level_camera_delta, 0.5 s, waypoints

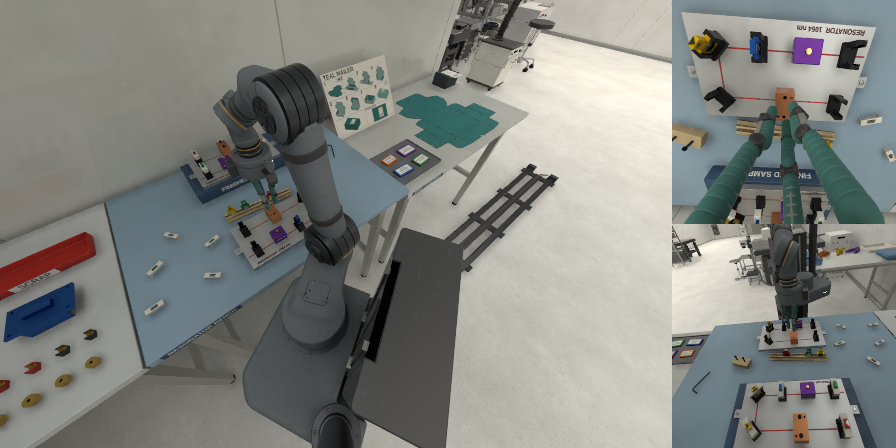R -222 560 493, 1 100 -1, -10 0 -100, 22. Base. Camera 664, 0 81 58, 100 0 0

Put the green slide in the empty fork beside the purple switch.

R397509546501591501500
